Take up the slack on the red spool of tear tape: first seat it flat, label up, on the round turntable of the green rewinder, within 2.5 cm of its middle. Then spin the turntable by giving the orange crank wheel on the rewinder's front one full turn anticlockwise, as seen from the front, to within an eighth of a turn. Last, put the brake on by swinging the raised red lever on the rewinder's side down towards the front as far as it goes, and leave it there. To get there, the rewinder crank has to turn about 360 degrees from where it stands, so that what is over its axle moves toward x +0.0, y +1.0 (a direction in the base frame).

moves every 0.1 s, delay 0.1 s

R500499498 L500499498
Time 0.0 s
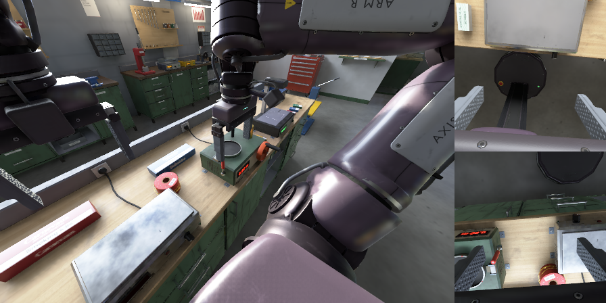C539 R502562331500600500439500421110e571498299 L444544290500600500561500579110e451482204

R500501498 L500502498
R500507498e499507501 L500507498e500508502
R501514499e499515500 L500514498e501516502
R501520499e499520501 L500520498e500521502
R500524498e501523504 L501525498e498521502
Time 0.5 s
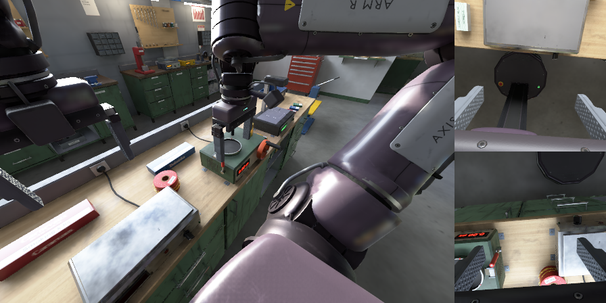C539 R502563332500600500439500421110e571498300 L444545290500600500561500579110e451482204

R500524498e501523504 L501524498e498521502
R500520498e500520501 L500520498e499521502
R500518498e499519500 L500518498e500520501
R500518498e499519500 L500519498e501520501
R500520498e499520501 L500520498e500521502
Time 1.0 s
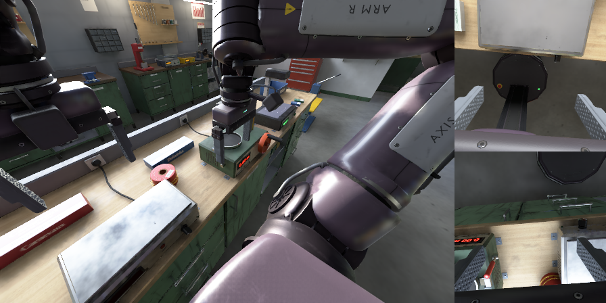C539 R502564331500600500439500421110e572498300 L444546290500600500561500579110e450481204

R500520498e499520501 L501520498e500521502
R501519498e499520500 L501519499e501521502
R501519498e499520501 L500520499e500521501
R500518498e499519500 L500518498e501520501
R500513498e497516497 L500513498e503520501
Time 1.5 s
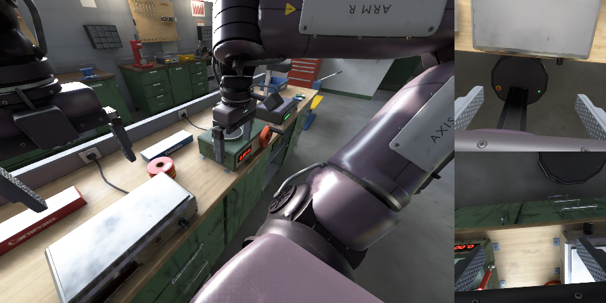C539 R502564331500600500439500421110e572498300 L444546291500600500561500579110e450481204

R500505499e497509497 L500505498e503513502
hold
hold
hold
hold
R493504502501495500460e495497501
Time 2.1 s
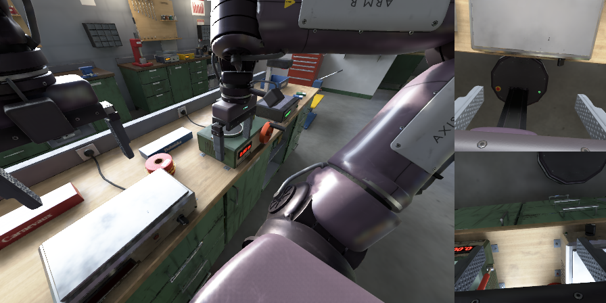C539 R502562332500600500439500421110e571498299 L444544290500600500561500579110e451482204

R485509506502488501460e491495505
R476513511504481501460e486496513
R470516514504477501500
R467518516505474501460e479499525
R465519517505473502468e479504531
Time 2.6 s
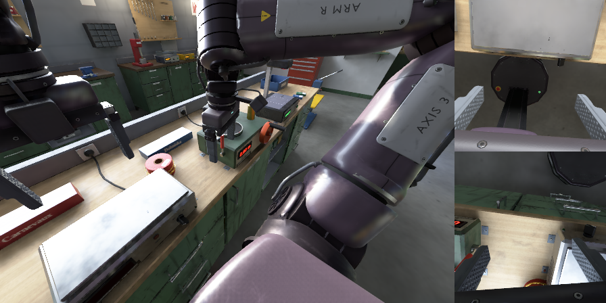C539 R492568337499600504461503408091e564496304 L444544291500600500561500579110e451482204

R465518517505473503500e478508532 L501500498
R465518517505473502500e477510531
R465518517505472502500e475511530
R465519516505472502500e475511527
R464518516505473502500e475513525
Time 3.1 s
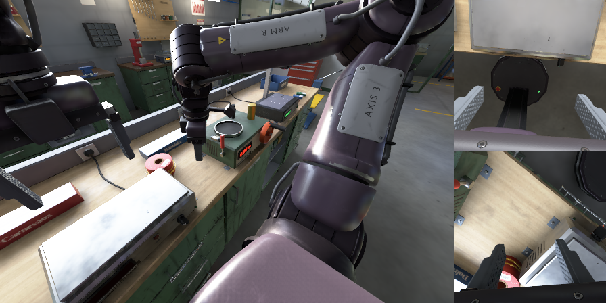C539 R473578347493599510512511401059e552499320 L444544290500600500561500579110e452482204

R464518517505473502500e475515524
R465518517506473502500e475513520
R465518516506473502500e475512517
R465518516505473502500e474512515
R465518516505473502500e474514514
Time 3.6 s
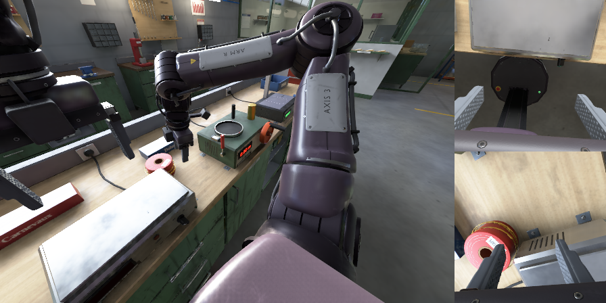C539 R454589357484598513559520422059e537506332 L444544290500600500561500579110e452482203

R465517515505473502500e474517514
R468516514505475502500e476518513
R476512511504481502500e481513509
R483507507503487501500e485507504
R492502503502493501500
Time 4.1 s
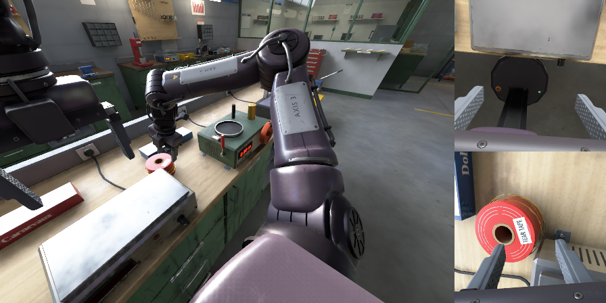C539 R437599365476596511587526458059e525513338 L444544290500600500561500579110e452482203

hold
hold
hold
hold
hold
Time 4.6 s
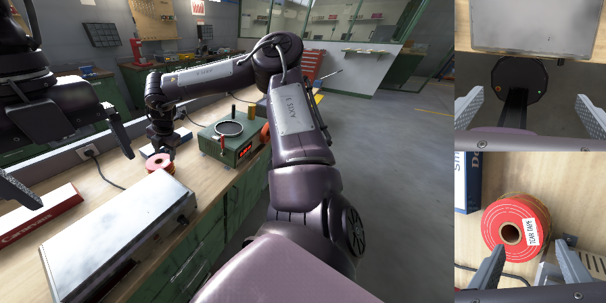C539 R435600366474596511589528464059e523514339 L444544290500600500561500579110e452482203

R500499498
R500498497
hold
hold
hold
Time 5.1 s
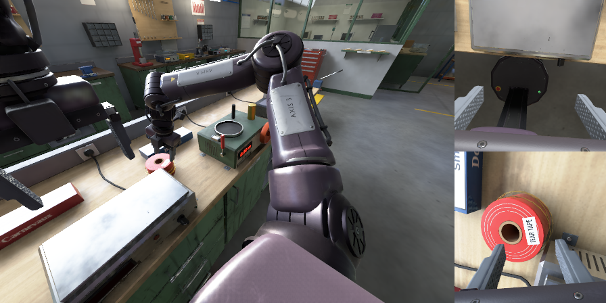C539 R434600366475596511589528464059e523514338 L444544290500600500561500579110e452482203

R499507499
R498515500
R497521501
R496522501
R496520500
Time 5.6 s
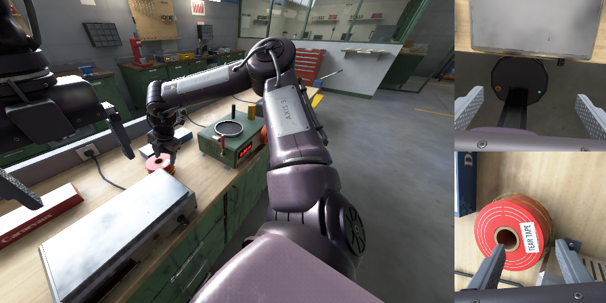C539 R433607367475596511589527464059e521516340 L444544290500600500561500579110e452482203

R496515500
R497512500
R498511499
R499506499
hold
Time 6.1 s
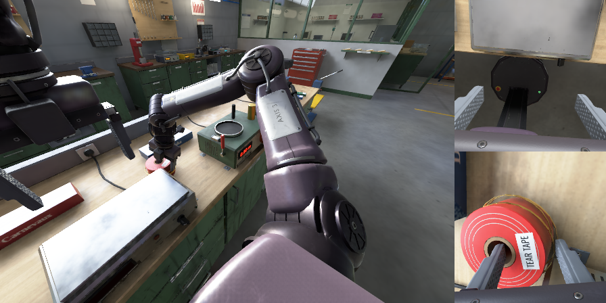C539 R431615367475596511589528464059e518520341 L444544290500600500561500579110e452482203

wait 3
R500499499500500500467
hold
R500499498
hold
hold
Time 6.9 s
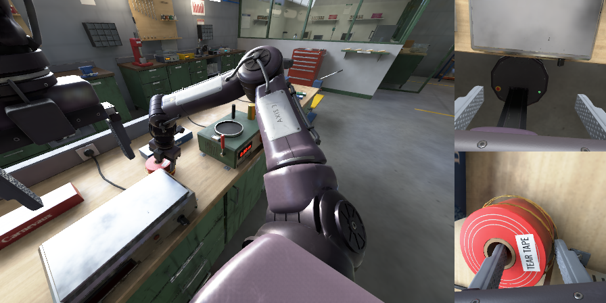C539 R431615367475596511589528464057e517520341 L444544290500600500561500579110e452482203

hold
R499498500
R496493504
R492483509
R493468507
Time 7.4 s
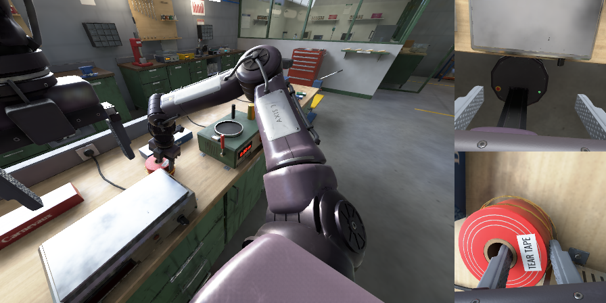C539 R431614368476597510589526463043e516520341 L444544290500600500561500579110e452482203

R498454502
R504446500e510490496
R511448503
R523460510500500500500
R534470517
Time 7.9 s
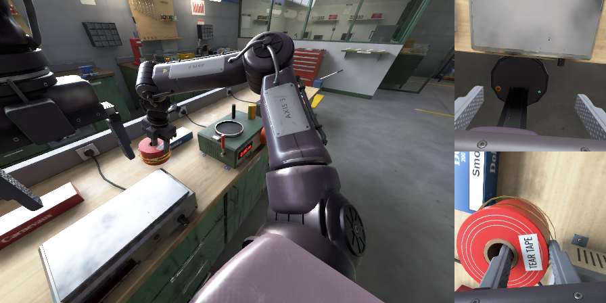C539 R432592371475596511589527464042e520513338 L445544290500600500561500579110e452482203

R541479520500500500500
R544484521500500500500
R544486520500500499500
R543485520500500499500
R543486520
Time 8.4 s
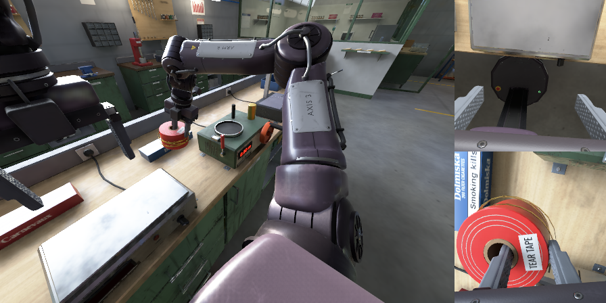C539 R453581382477597509590525464042e535511336 L444544290500600500561500579110e452482203

R544486520500501499500
R545486520
R544486521500500499500e512495493
R544486521e506489490
R543485520e503490490
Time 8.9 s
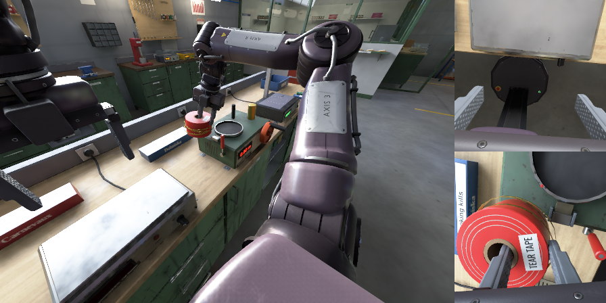C539 R477575394479597508590523463042e545510333 L444544290500600500561500579110e451482203

R543486520501500499500
R543488520
R540495519500500499500
R535503516e498500501
R523511509e503502502
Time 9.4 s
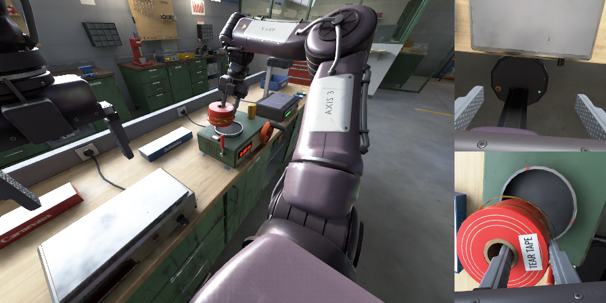C539 R501570406480598507591521463042e546506330 L444544290500600500561500579110e451482203

R511513503
R503508499
hold
hold
hold
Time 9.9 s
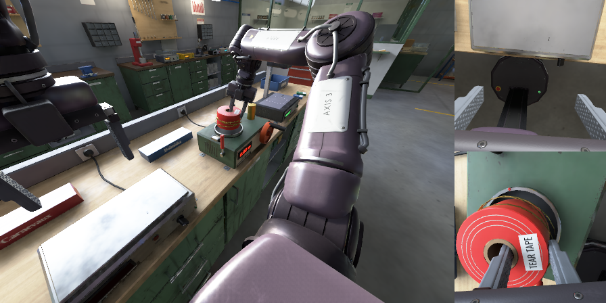C539 R507576409481598507591520463042e548508330 L444544290500600500561500579110e451482203

hold
hold
R501497498
R501497497
hold
hold
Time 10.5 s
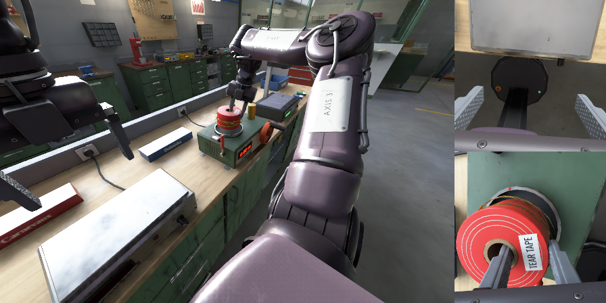C539 R507576409481598507591520463042e548508330 L444544290500600500561500579110e451482203

hold
R500502499500500498500
R499507499500500496500
R498509499500500496500
R499509499500500498500
R501509498
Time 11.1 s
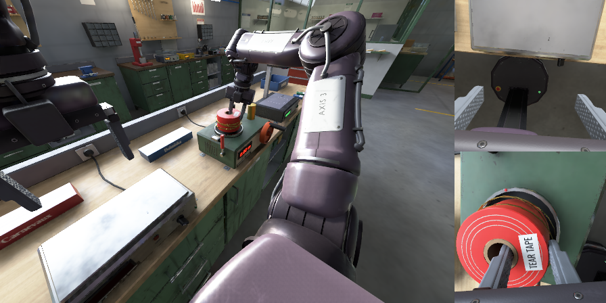C539 R507579409486599507592515463042e545508331 L444544290500600500561500579110e451482203

R501507497500500500500
R501502498
R500499498
hold
hold
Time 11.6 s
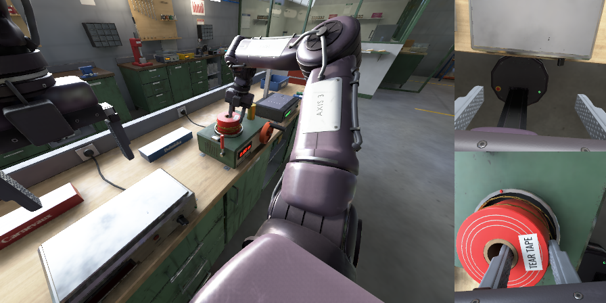C539 R507583409487599506592514463042e545509333 L444544290500600500561500579110e451482203

R500498498
hold
hold
hold
R500497498
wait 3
R500497498501500501518
R500499498500500500500
hold
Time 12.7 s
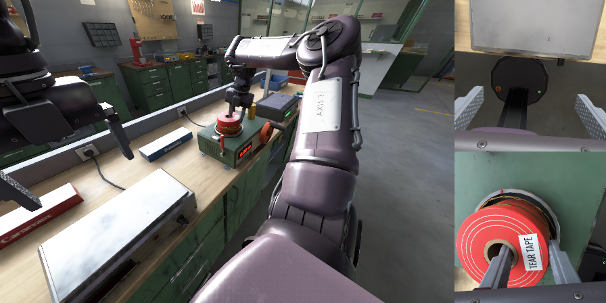C539 R507583409487599507592514463042e545509332 L444544290500600500561500579110e451482203

hold
R501499498
hold
hold
R501493498
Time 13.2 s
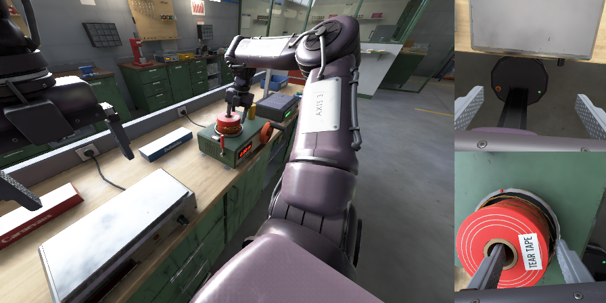C539 R507583409487599506592514463060e545509333 L444544290500600500561500579110e451482203

R502482497
R508473496502497500500
R517471495504493500500
R524479496506489500500
R528494498508486501500
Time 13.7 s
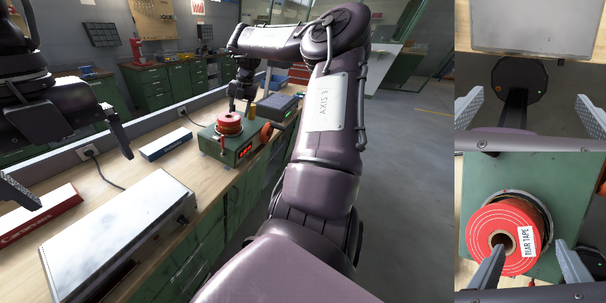C539 R511573409487599509594515468060e546505329 L444544290500600500561500579110e452482203

R528504499509484501500
R527507499509483500500
R527507499509484500500
R527507498509484500500
R526507497509484500500
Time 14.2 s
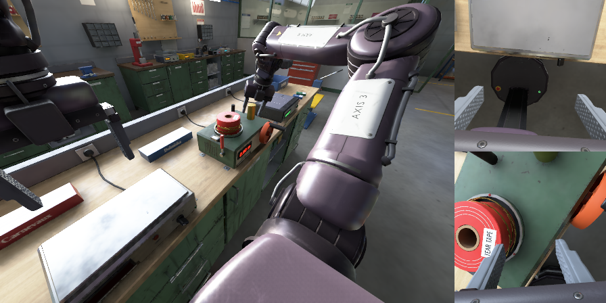C539 R526574409482596520598519500060e563507321 L444544290500600500561500579110e451482203

R526507498509484500500
R527507498509484500500
R527506498509484500500
R527506498509484500500
R527506498509484500500
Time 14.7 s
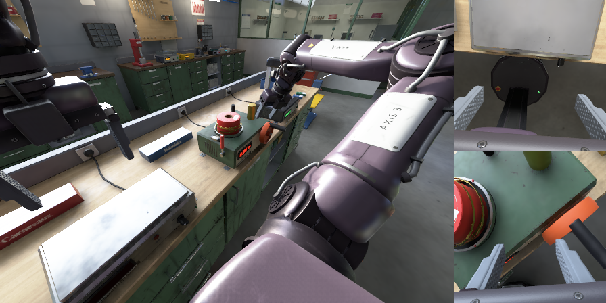C539 R540579409474592529593516533060e577512312 L444544290500600500561500579110e451482203

R527506498508484500500
R526506498508484501500
R526507498509484501500
R527507497509484500500
R524510499509484500500
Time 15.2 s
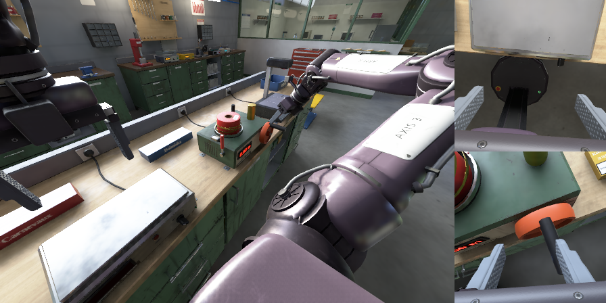C539 R555583408463586534578509562060e584515305 L444544290500600500561500579110e451482203

R519516502509485500500
R507523506506489500500
R494527510
R487526510501499500500
R488520507
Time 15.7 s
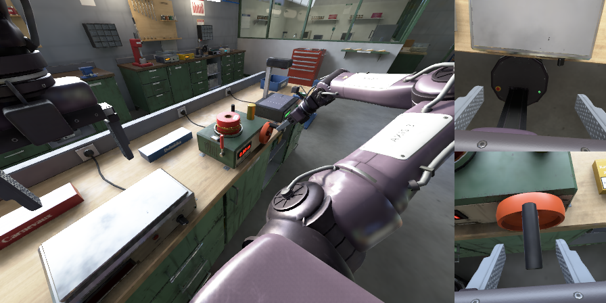C539 R561594411455582535562500579060e586521308 L444544290500600500561500579110e450482204

R493511503
hold
hold
hold
hold
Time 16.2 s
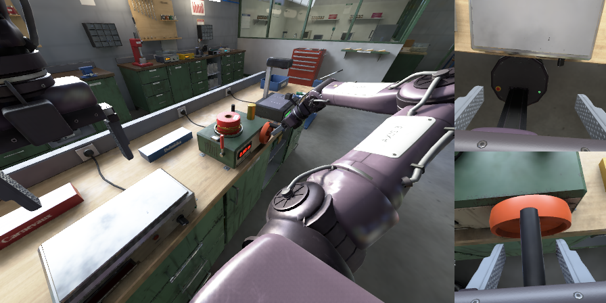C539 R558600414455582536562500579060e586524311 L444544290500600500561500579110e451482203

hold
hold
R499499499
hold
hold
R500499499500500500460
